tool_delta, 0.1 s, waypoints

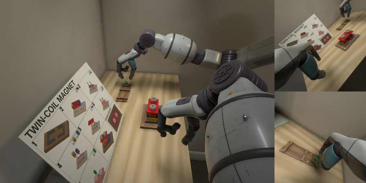R -62 500 951, 0 100 0, -99 0 16, 14, tips 22 33 153, 23 81 154, 8 55 93. L 115 416 403, -1 100 0, 90 1 -43, 29, tips 22 -24 154, 22 -92 155, 9 -54 92. Base. Camera 570, 0 54 84, 100 0 0

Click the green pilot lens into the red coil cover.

R500500500500500499502t500499500i500503500m500500500 L500500500500500500501t500500500i500499500m500499500 B499500500
